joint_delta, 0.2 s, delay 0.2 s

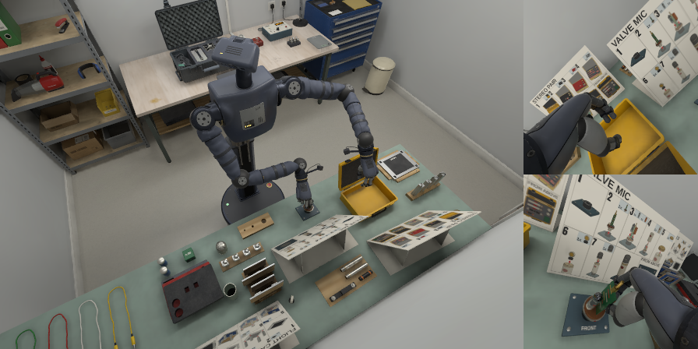R joints 41 -8 -85 77 -4 -95 107, 470 132 898, 16 7 -98, 91 -40 12, 7, tips 12 40 121, 23 60 124, 3 64 124, -10 43 56, -22 42 51. L joints 31 70 -41 99 63 -49 15, 540 401 1013, 0 0 -100, -98 19 0, 30, tips 15 -24 124, 23 -69 125, 6 -69 125, -10 -40 66, -21 -39 60. Torso joints 839. Base. Camera 972 -372 2153, -51 24 -82, 46 89 -3

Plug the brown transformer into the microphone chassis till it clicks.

R509504493511515487507493t507530484i498482493m502480491r500500500l500500500 L499502500504498501504501t500500500m500500500r500500500l500500500 B500500500
